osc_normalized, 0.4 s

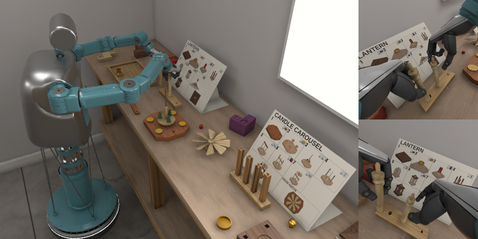R 630 94 161, -10 36 -93, 97 26 0, 22, tips 15 21 124, 15 73 126, 6 44 74. L 587 187 164, -4 -38 -93, -100 8 0, 4, tips 15 -33 124, 16 -60 126, 7 -44 63. Base. Camera 298 -1543 1084, 18 79 -59, 97 -22 0

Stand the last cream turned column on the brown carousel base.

[-0.021, 0.073, -0.197, 0.000, 0.000, 0.000, 0.54, 0.000, 0.000, 0.000, 0.000, 0.000, 0.000, 0.000, 0.000, 0.000, 0.000, 0.000, 0.000, 0.000, 0.000, 0.000, 1.00, 0.000, 0.000, 0.000, 0.000, 0.000, 0.000, 0.000, 0.000, 0.000, 0.000, 0.000, 0.000]
